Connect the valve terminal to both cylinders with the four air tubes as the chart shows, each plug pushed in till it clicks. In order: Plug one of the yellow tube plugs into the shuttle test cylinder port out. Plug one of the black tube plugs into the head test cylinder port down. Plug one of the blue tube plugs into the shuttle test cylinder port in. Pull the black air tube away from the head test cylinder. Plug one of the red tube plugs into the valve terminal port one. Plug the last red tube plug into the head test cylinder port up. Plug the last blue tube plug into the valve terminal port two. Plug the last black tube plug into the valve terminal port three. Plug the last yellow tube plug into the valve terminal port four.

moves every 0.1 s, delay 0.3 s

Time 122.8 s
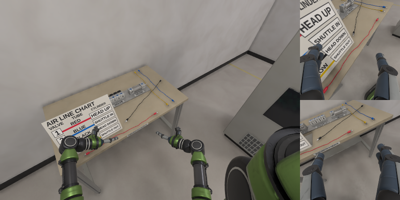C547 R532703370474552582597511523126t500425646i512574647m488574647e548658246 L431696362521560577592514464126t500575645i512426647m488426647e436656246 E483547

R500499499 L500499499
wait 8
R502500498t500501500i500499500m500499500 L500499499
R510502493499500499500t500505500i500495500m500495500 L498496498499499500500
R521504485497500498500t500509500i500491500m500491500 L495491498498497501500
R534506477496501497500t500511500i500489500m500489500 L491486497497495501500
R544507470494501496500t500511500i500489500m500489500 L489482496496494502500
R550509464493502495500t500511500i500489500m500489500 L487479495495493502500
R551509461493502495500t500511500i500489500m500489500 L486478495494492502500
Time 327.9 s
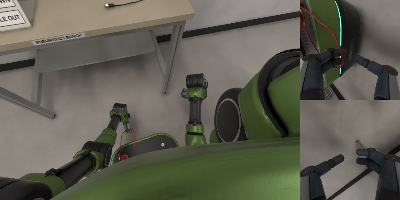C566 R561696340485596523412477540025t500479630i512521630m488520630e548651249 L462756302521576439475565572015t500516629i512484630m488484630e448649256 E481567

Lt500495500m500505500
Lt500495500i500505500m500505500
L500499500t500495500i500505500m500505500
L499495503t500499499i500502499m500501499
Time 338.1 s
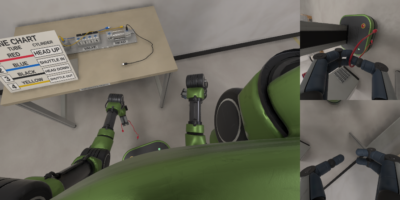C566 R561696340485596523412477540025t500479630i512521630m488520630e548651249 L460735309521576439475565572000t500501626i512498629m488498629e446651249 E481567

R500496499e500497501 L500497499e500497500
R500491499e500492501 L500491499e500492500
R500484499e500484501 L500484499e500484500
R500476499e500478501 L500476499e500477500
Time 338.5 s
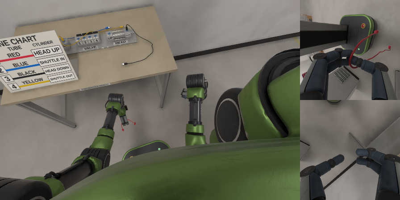C566 R561696340485596523412477540025t500479630i512521630m488520630e548651249 L460735309521576439475565572000t500501626i512498629m488498629e446651249 E481567

R500469499e500473501 L500469499e500473499
R500464499e500472502 L500464499e500472498
R500465499e500472502 L499465499e500472498
R500469499e500472501 L499469499e500472499
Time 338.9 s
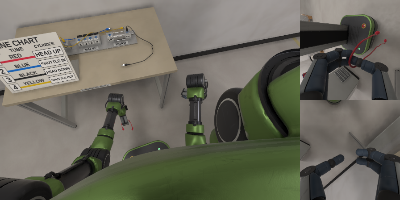C566 R561696340485596523412477540025t500479630i512521630m488520630e548651249 L460735309521576439475565572000t500501626i512498629m488498629e446651249 E481567

R499472499e500472501 L499472499e500472500
R499472499e500472501 L500472499e500472501
R499472499e500472501 L500473499e500472501
R500472499e500472501 L500472499e500472501
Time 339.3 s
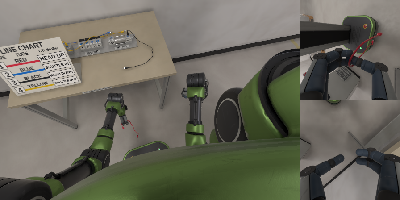C566 R561694340485596523412477540025t500479630i512521630m488520630e548651249 L460733309521576439475564572000t500501626i512498629m488498629e446651248 E481567

R500471499e500472501 L500472499e500472500
R500471499e500472501 L500471499e500472500
R500472499e500472500 L500472499e500472501
R500472499e500472500 L500472499e500472501
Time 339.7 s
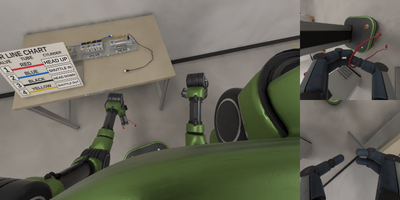C566 R561695340485596523412477540025t500479630i512521630m488520630e548651249 L460733308521576439475565572000t500501626i512498629m488498629e446651248 E481567

R500472499e500472500 L500471499e500472501
R500472499e500472500 L500472499e500472501
R500473499e500472500 L500473499e500472501
R500476499e500472500 L500477499e500471502
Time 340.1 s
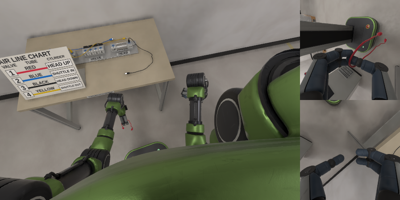C566 R561695340485596523412477540025t500479630i512521630m488520630e548651249 L460733308521576439475565572000t500501626i512498629m488498629e446651248 E481567

R500482499e500476499 L500482499e500476503
hold
hold
hold
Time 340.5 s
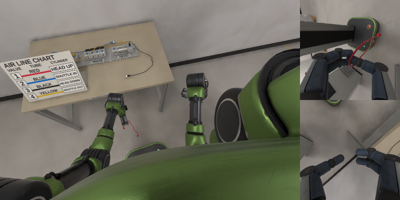C566 R561695340485596523412477540025t500479630i512521630m488520630e548650249 L460734308521576439475565572000t500501626i512498629m488498629e446650249 E481567

hold
L499492504507500502500
L498486508513500504500
L497479511519500506500
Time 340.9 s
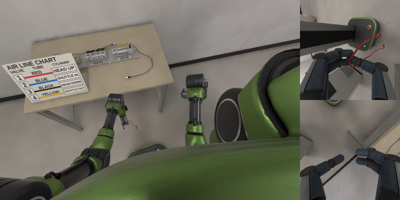C566 R561697340485596523412477540025t500479630i512521630m488520630e548651249 L460735308521576439475565572000t500501626i512498629m488498629e446651249 E481567

L497476512520500507500
L498474512520501507500
L499473512520501507500
L499471512520502507500
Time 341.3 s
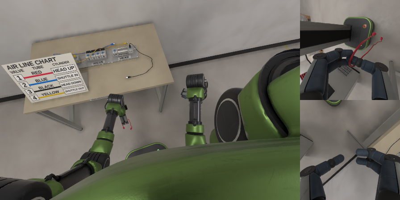C566 R561696340485596523412477540025t500479630i512521630m488520630e548651249 L459731311517585449473553580000t500501626i512498629m488498629e446652241 E481567

L500470511521502506500
L500469511521502506500
L501468509520502506500
L501466509520502506500
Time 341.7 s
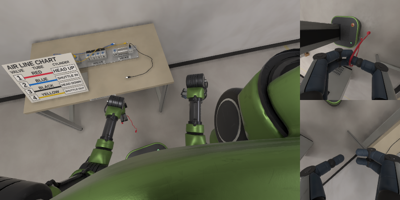C566 R561696340485596523412477540025t500479630i512521630m488520630e548651249 L459723316510595469471532590000t500501626i512498629m488498629e445653232 E481567

L502465508520502506500
L503464508520503506500
L504462508520503506500
L506460508520503505500
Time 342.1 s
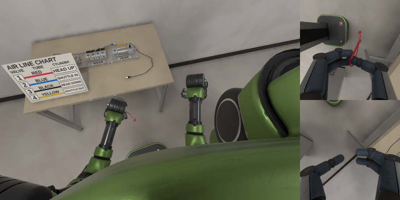C566 R561696340485596523412477540025t500479630i512521630m488520630e548651249 L459715320504599488471513595000t500501626i512498629m488498629e444653225 E481567

L509457509521503505500
L511455509521503504500
L513454508521504504500
L515452508521504503500
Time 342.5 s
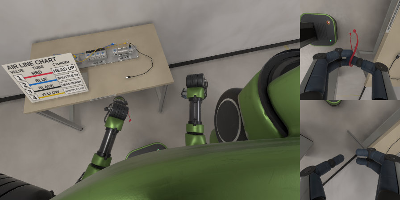C566 R561696340485596523412477540025t500479630i512521630m488520630e548651249 L460702324497599512474487596000t500501626i512498629m488498629e441652217 E481567

L516452508521505502500
L517451508521505501500
L519451508520505501500
L519452507519504500500
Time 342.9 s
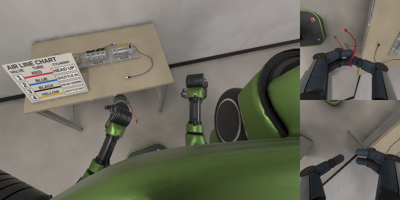C566 R561696340485596523412477540025t500479630i512521630m488520630e548651249 L464687327493594535479465591000t500501626i512498629m488498629e437651213 E481567

L520453506519504499500
L521455505518505499500
L522456503518505498500
L524457502517505498500
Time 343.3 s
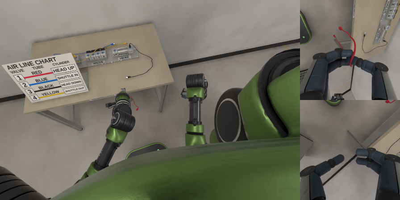C566 R561696340485596523412477540025t500479630i512521630m488520630e548651249 L469674330494585552483448584000t500501626i512498629m488498629e435650211 E481567

L525457500517505497500
L528457499516506496500
L529457498516506495500
L531458497515506494500
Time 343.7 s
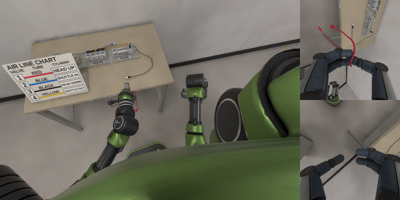C566 R561696340485596523412477540025t500479630i512521630m488520630e548651249 L477658332499572569486431572000t500501626i512498629m488498629e432650212 E481567

L532459496515506494500
L534459494515507493500
L536459493514507493500
L537460492513508493500
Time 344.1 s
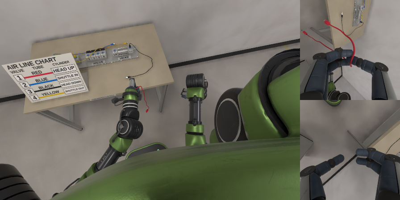C566 R561696340485596523412477540025t500479630i512521630m488520630e548651249 L485646332506561579487422561000t500501626i512498629m488498629e431650213 E481567

L539460491512508492500
L540460491511508491500
L539462490510508491500
L528472492508506493500
